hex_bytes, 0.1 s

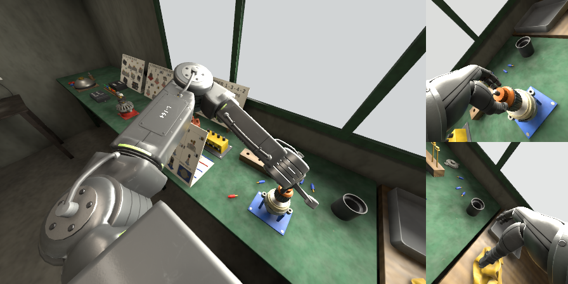R 531 391 -3, 0 100 0, 50 0 87, 81, tips 13 -9 104, 20 88 104, 6 89 106, -8 34 55, -18 33 50. L 247 437 228, 2 100 -1, -81 1 -59, 36, tips 12 -15 104, 20 -64 105, 5 -64 105, -9 -34 52, -18 -33 47. Base. Camera 662, 0 70 71, 100 0 0

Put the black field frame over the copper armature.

8008008008008008000028008008008008008008008008008008008008008008007FF80176B8008008008C680080080080080080080080080080080180E800800800800800800
